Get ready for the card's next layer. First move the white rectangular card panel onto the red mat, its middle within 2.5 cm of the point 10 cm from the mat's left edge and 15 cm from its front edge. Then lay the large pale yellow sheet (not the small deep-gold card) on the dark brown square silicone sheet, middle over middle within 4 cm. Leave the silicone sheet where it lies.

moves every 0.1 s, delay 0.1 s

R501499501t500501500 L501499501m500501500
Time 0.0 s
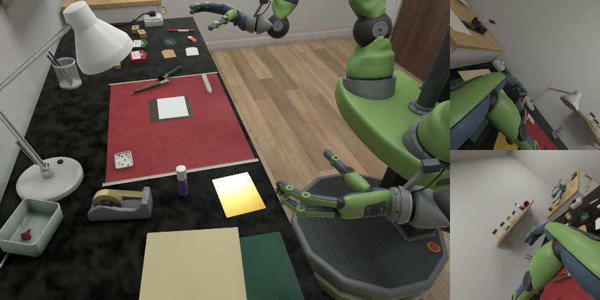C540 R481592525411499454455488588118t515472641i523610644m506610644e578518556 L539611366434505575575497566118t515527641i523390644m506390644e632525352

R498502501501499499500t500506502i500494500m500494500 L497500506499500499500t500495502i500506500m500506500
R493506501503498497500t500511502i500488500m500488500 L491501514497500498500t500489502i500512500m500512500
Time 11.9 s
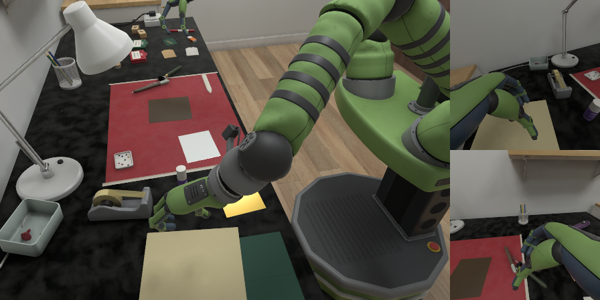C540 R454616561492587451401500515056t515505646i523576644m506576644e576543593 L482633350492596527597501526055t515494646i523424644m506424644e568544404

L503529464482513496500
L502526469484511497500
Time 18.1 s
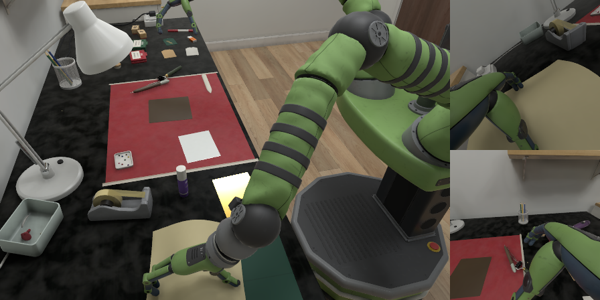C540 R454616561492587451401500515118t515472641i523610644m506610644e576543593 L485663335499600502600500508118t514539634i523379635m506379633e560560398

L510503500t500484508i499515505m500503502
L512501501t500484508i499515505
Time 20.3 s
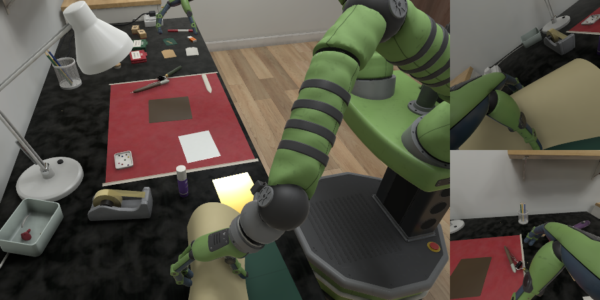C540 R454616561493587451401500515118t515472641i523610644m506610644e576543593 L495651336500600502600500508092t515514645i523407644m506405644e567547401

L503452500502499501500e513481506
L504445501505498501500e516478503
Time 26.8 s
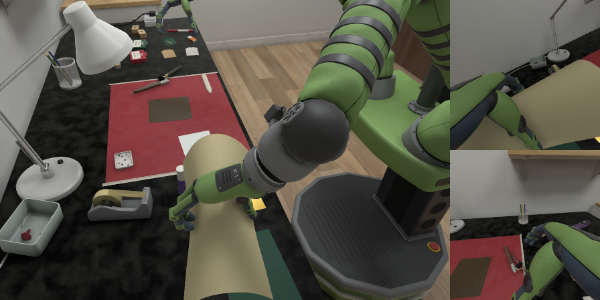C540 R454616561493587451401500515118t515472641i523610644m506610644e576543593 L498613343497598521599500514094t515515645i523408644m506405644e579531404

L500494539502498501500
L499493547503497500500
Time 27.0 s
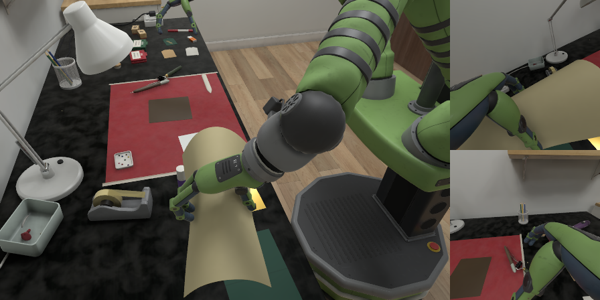C540 R454616561493587451401500515118t515472641i523610644m506610644e576543593 L498613348496597522599501515094t515515645i523408644m506405644e581530407

L499493556503497500500e514488538
L498492563503497500500e516488543
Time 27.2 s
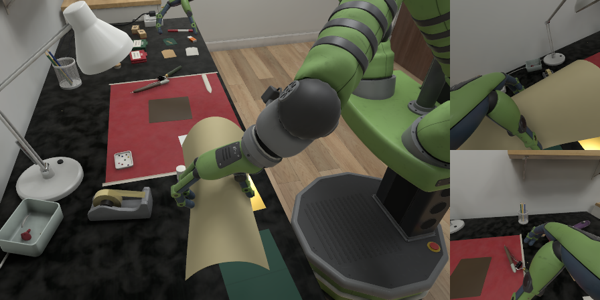C540 R454616561493587451401500515118t515472641i523610644m506610644e576543593 L497612356496597523599500517094t515515645i523408644m506405644e583527412

L498492568503497500500e518489546
L498491571503497500500e520490547
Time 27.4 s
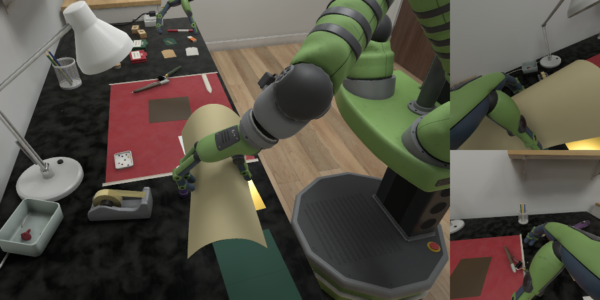C540 R454616561493587451401500515118t515472641i523610644m506610644e576543593 L496610367495597525598500519094t515515645i523408644m506405644e586525420

L498491572504497501500e521492547
L497491573504497501500e521495546
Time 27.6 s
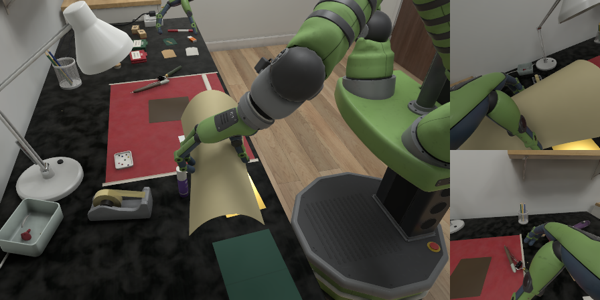C540 R454616561493587451401500515118t515472641i523610644m506610644e576543593 L496609378494596526598500520094t515515645i523408644m506405644e589524427

L496492572504496501500e520498545
L494494573503497500500e518501545
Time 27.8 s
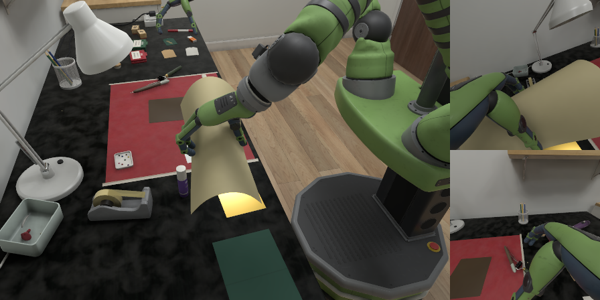C540 R454616561493587451401500515118t515472641i523610644m506610644e576544593 L495608390493596528598500522094t515515645i523408644m506405644e592523434

L492495572503496500500e516504544
L490496572503497501500e514507543
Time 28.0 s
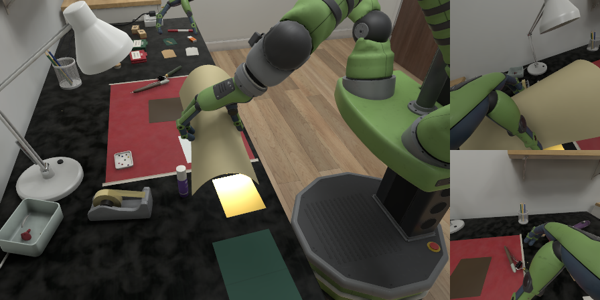C540 R454616561493587451401500515118t515472641i523610644m506610644e576543593 L494607401493595529597500524094t515515645i523408644m506405644e595523441

L488498572503498503500e513508540
L486499572503499504500e513509537
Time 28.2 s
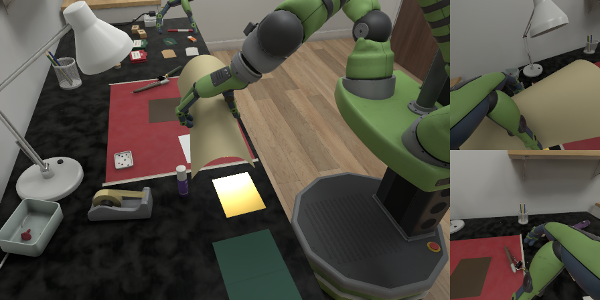C540 R454616561493587451401500515118t515472641i523610644m506610644e576543593 L491607412491595531597500526094t515515645i523408644m506405644e597525447

L484500572502500505500e511511535
L483501571502501506500e509513533
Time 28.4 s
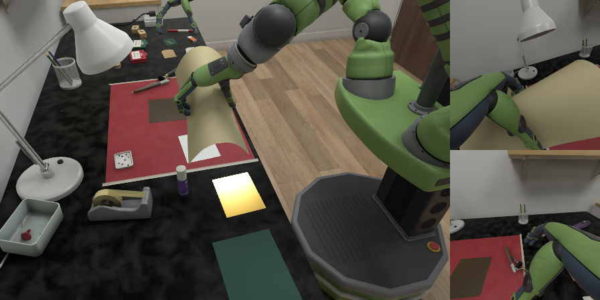C540 R454616561493587451401500515118t515472641i523610644m506610644e576543593 L489607424489594532597502526094t515515645i523408644m506405644e599526453

L481502571502501506500e507515532
L480503570502501506500e504517531
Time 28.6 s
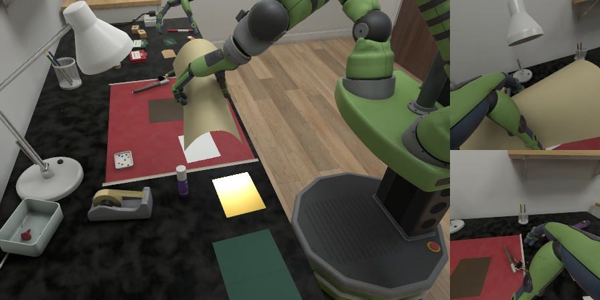C540 R454616561493587451401500515118t515472641i523610644m506610644e576543593 L486607435486593533597505525094t515515645i523408644m506405644e601528458

L478504569501501506500e502520530
L478505569501501506500e500522530
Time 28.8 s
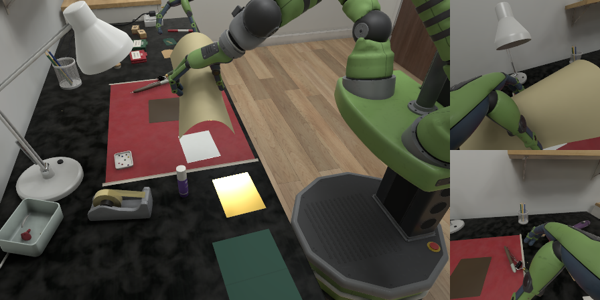C540 R454616561493587451401500515118t515472641i523610644m506610644e576543593 L482608446484593534597508525094t515515645i523408644m506405644e601531463

L477506569501501506500e498525529
L477506569502501506500e497526529
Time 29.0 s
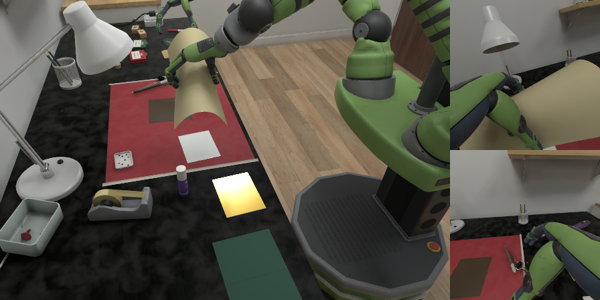C540 R454616561493587451401500515118t515472641i523610644m506610644e576543593 L478609457481592534596511524094t515515645i523408644m506405644e601534467

L477508569502502506500e495528527
L477509568502501507500e494530526
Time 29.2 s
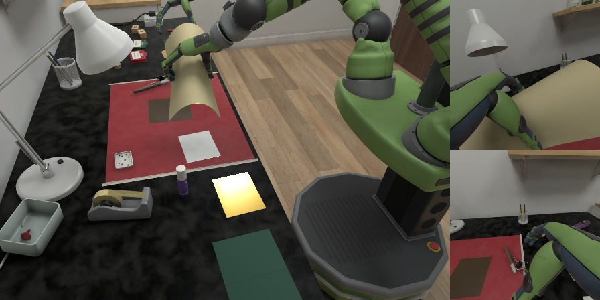C540 R454616561492587451401500515118t515472641i523610644m506610644e576543593 L474610467479591535596513524094t515515645i523408644m506405644e600539472

L477513568502502508500e493532525
L478518567502501508500
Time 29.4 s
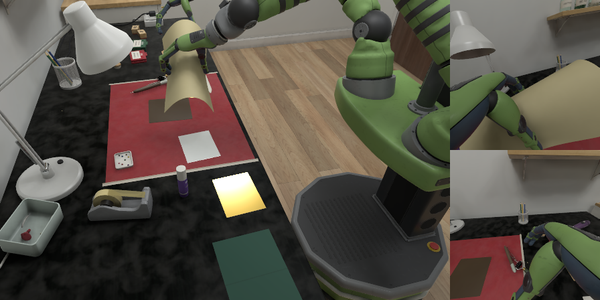C540 R454616561493587451401500515118t515472641i523610644m506610644e576543593 L470612478476590536596516523094t515515645i523408644m506405644e599543476

L479526563
L481536558
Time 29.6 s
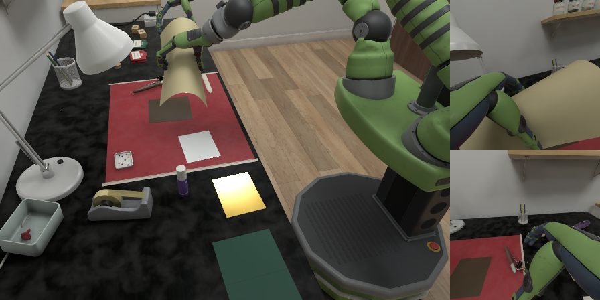C540 R454616561492587451401500515118t515472641i523610644m506610644e576543593 L466615488473589536595520523094t515515645i523408644m506405644e598549479

L486548545e484542517
L491558531e484540514
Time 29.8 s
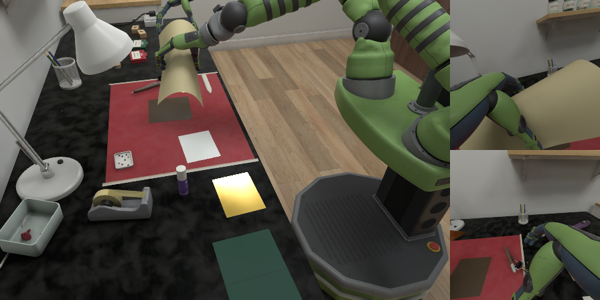C540 R454616561492587451401500515118t515472641i523610644m506610644e576543593 L463622497472589537595520523094t515515645i523408644m506405644e596555482

L495563518e485537511
L498562511e487535509
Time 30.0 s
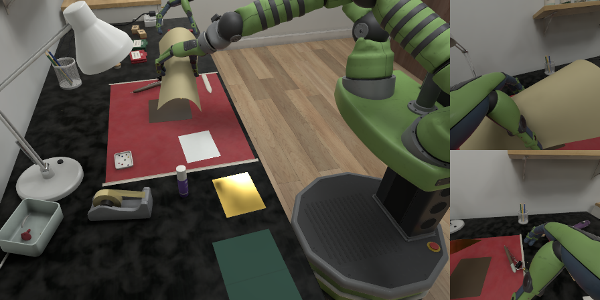C540 R454616561493587451401500515118t515472641i523610644m506610644e576543593 L462631500472589537595520523094t515515645i523408644m506405644e593561484

L500557506e489534509
L500551503
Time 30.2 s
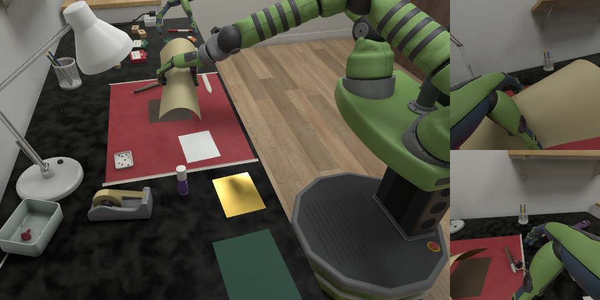C540 R454616561493587451401500515118t515472641i523610644m506610644e576543593 L461641502472589537595521523094t515515645i523408644m506405644e592566485

L501543501
L501535500
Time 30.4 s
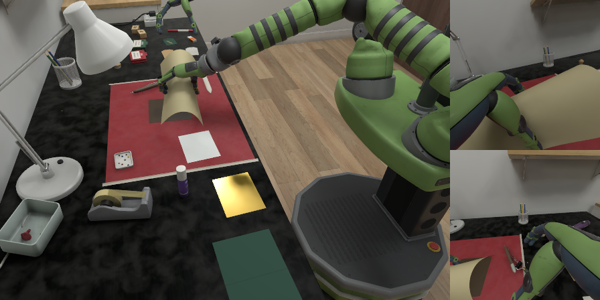C540 R454616561493587451401500515118t515472641i523610644m506610644e576543593 L461648502472589537595521523094t515515645i523408644m506405644e590571487

L501526499
L501518499
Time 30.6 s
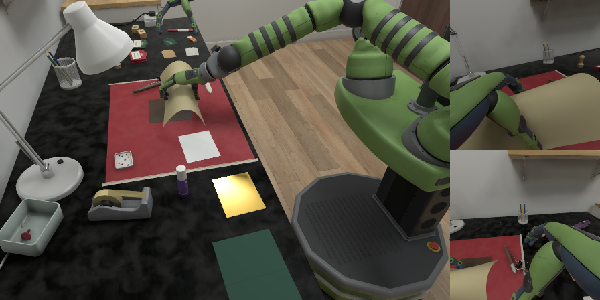C540 R454616561493587451401500515118t515472641i523610644m506610644e576543593 L461653502472589537595521523094t515515645i523408644m506405644e590574488

L501510499
hold
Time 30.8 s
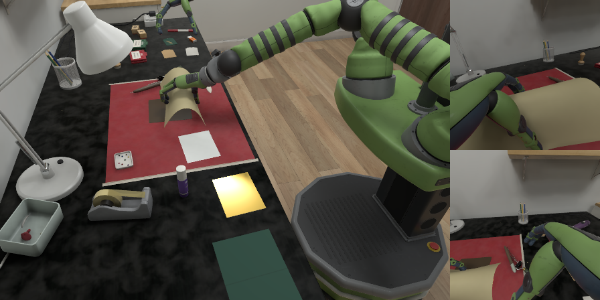C540 R454616561493587451401500515118t515472641i523610644m506610644e576543593 L461656502472589537595521523094t515515645i523408644m506405644e590576488

hold
hold
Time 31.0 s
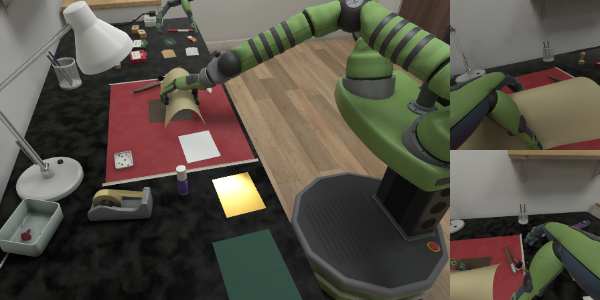C540 R454616561493587451401500515118t515472641i523610644m506610644e576543593 L461656502472589537595521523094t515515645i523408644m506405644e590576488

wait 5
Li500496500m500495500
Li500486499m500486500
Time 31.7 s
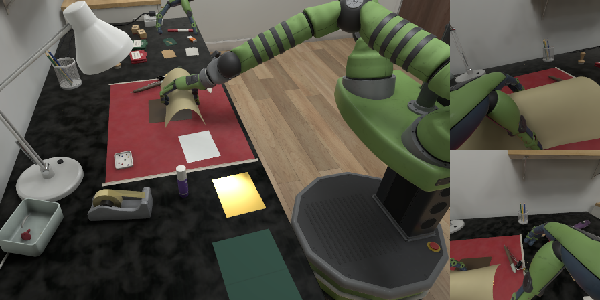C540 R454616561493587451401500515118t515472641i523610644m506610644e576543593 L461656502472589537595520523095t515515645i523407644m506404644e589576488

Li500486498m499486499
Li500486498m499486499
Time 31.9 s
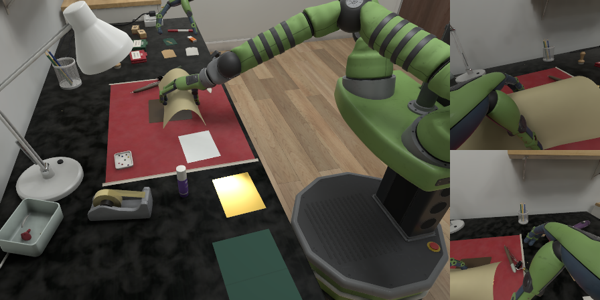C540 R454616561493587451401500515118t515472641i523610644m506610644e576543593 L461656502472589537595520523106t515515645i523396643m506393644e589576488

Li500486497m500486498
Li501486496m500487498
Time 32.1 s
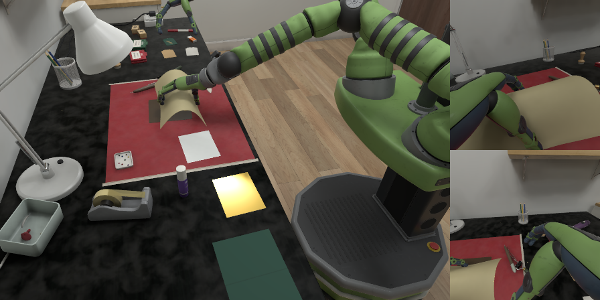C540 R454616561493587451401500515118t515472641i523610644m506610644e576543593 L461656502472589537595521523113t515515645i523388642m505384643e590577488

Li501486495m500490498
Li501489496m500493499
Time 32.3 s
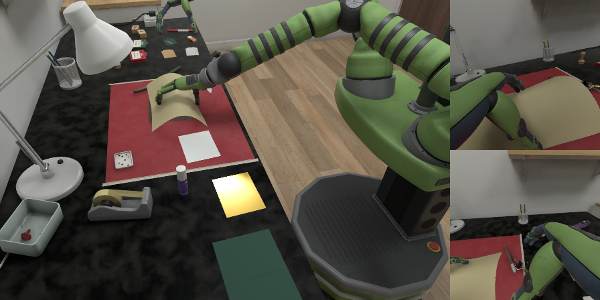C540 R454616561493587451401500515118t515472641i523610644m506610644e576543593 L461656502472589537595521523118t515514645i524379639m505377642e590577488

Li500492498m500494500
Li500495498m500495500
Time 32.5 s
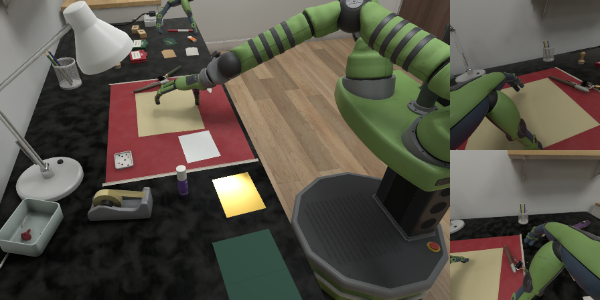C540 R454616561493587451401500515118t515472641i523610644m506610644e576543593 L461656502472589537595521523118t515514645i524372637m505372641e590577488

Li500495499m500495500
Li501495498m500495500
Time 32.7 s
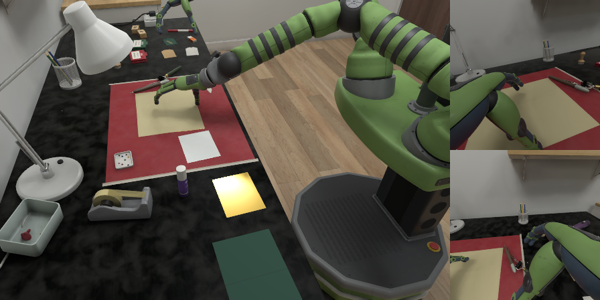C540 R454616561493587451401500515118t515472641i523610644m506610644e576543593 L461656502472589537595521523118t515514645i524369636m505369641e590577488

Lm500495500
Li500498499m500495499
Lm500495499
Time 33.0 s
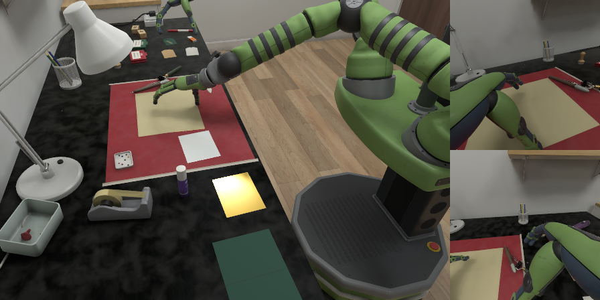C540 R454616561493587451401500515118t515472641i523610644m506610644e576543593 L461656502472589537595521523118t515514645i525365634m505363641e590577488

hold
L501497500
L501493499m500499500
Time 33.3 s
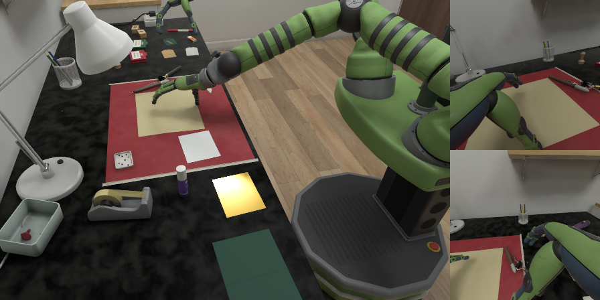C540 R454616561493587451401500515118t515472641i523610644m506610644e576543593 L461656502472589537595521523118t515514645i525365634m505361640e590577488

L502486499
L502479499
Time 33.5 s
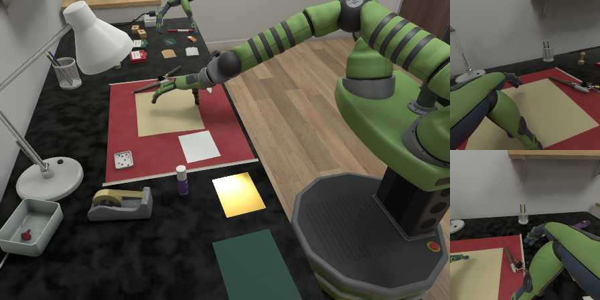C540 R454616561493587451401500515118t515472641i523610644m506610644e576543593 L461655502472589537595521523118t515514645i525365634m505360640e590576488

L503471499
L505464497
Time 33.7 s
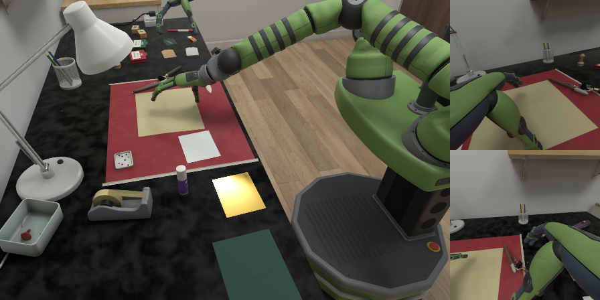C540 R454616561493587451401500515118t515472641i523610644m506610644e576543593 L461651502472589537595521523118t515514645i525365634m505360640e590572487

L511459493501498499500
L518456490503495497500e516462493
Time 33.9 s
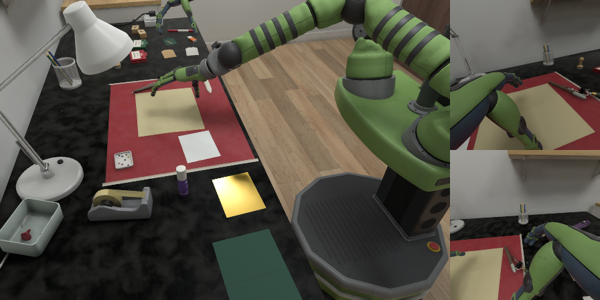C540 R454616561493587451401500515118t515472641i523610644m506610644e576543593 L462645502472589537595521523118t515514645i525365634m505360640e591567486

L526455485505492495500e523458494
L534456480507489493500e530459497
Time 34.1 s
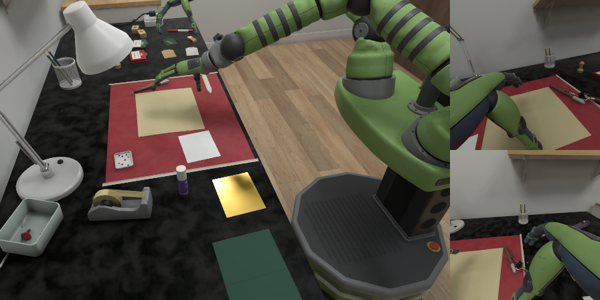C540 R454616561493587451401500515118t515472641i523610644m506610644e576543593 L465638500472588538595518527118t515514645i525365634m505360640e595561485

L539458478507488492500e534462499
L539462477507488492500e535468501
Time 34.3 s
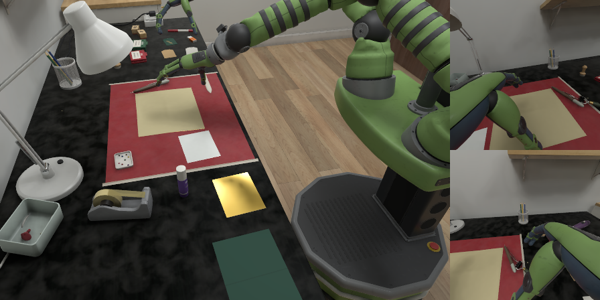C540 R454616561493587450401500515118t515472641i523610644m506610644e576543593 L471632497473588540593513534118t515514645i525365634m505360640e600554485

L536467480506489492500e532475502
L531471482506491493500e528482503
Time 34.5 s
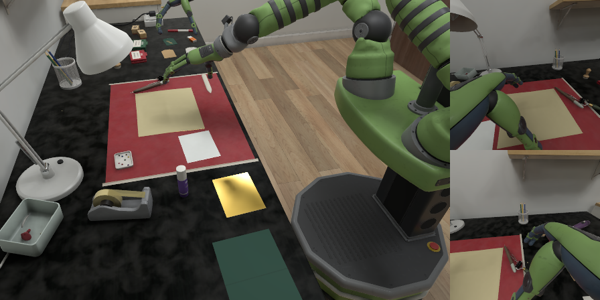C540 R454616561493587450401500515118t515472641i523610644m506610644e576543593 L477626494474587542591508540118t515514645i525365634m505360640e605549485

L526476485505493494500
L521480487504494495500
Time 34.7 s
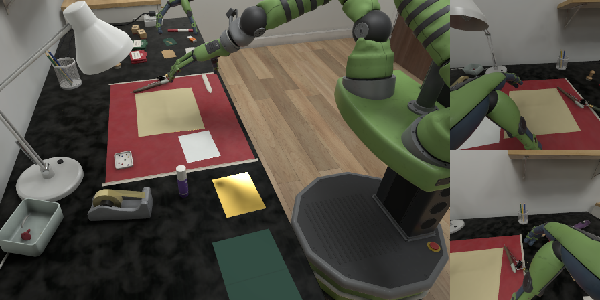C540 R454616561493587450401500515118t515472641i523610644m506610644e576543593 L481622492475587543590504544118t515514645i525365634m505360640e609547485

L515486491
hold
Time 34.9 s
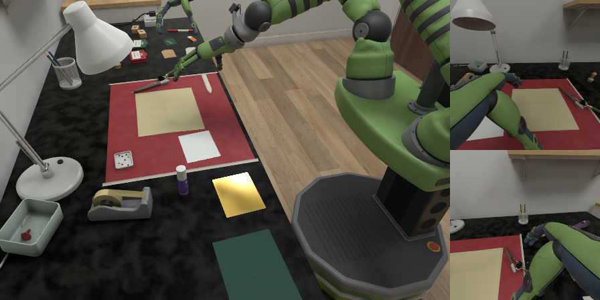C540 R454616561493587451401500515118t515472641i523610644m506610644e576543593 L484620490476586544589501546118t515514645i525365634m505360640e612545485

L505496497
hold
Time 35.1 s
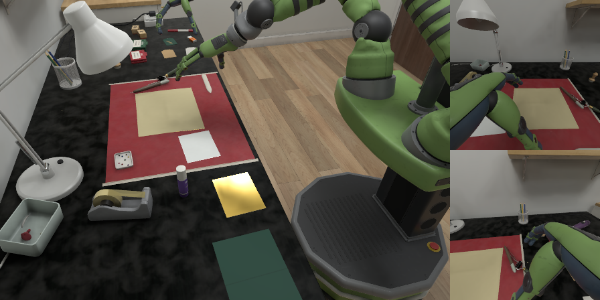C540 R454616561493587451401500515118t515472641i523610644m506610644e576543593 L485619490476587544588500547118t515514645i525365634m505360640e613545485

hold
hold
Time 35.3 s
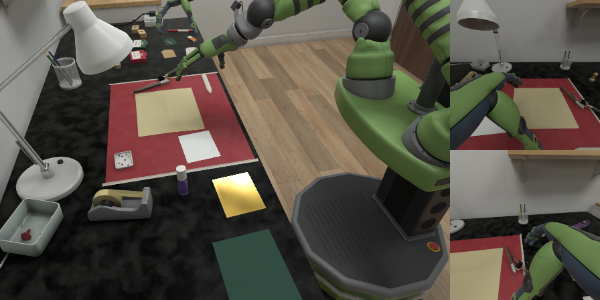C540 R454616561493587451401500515118t515472641i523610644m506610644e576543593 L485619490476587544588500547118t515514645i525365634m505360640e613545485

hold
hold
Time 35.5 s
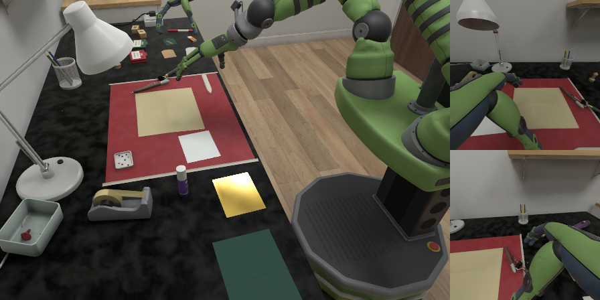C540 R454616561493587451401500515118t515472641i523610644m506610644e576543593 L485619490476587544588500547118t515514645i525365634m505360640e613545485

hold
hold
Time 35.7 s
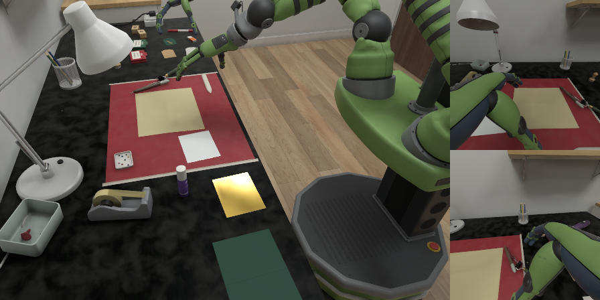C540 R454616561493587451401500515118t515472641i523610644m506610644e576543593 L485619490476587544588500547118t515514645i525365634m505360640e613545485

hold
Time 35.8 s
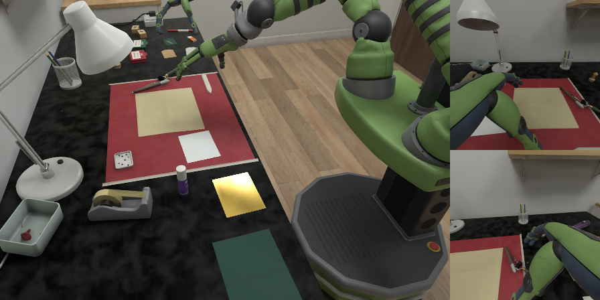C540 R454616561493587451401500515118t515472641i523610644m506610644e576543593 L485619490476587544588500547118t515514645i525365634m505360640e613545485

hold
hold
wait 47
done
